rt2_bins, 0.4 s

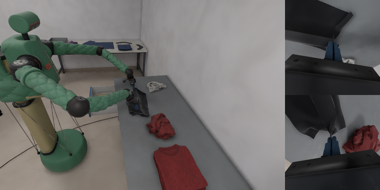R 879 -270 910, 48 1 -88, 86 -21 47, 2. L 910 77 910, 27 0 -96, 6 100 1, 2. Base. Camera 655 -1284 1814, 21 78 -58, 97 -22 5

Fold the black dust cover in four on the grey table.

0 107 128 106 135 128 114 255 110 129 108 128 139 126 248 128 128 128
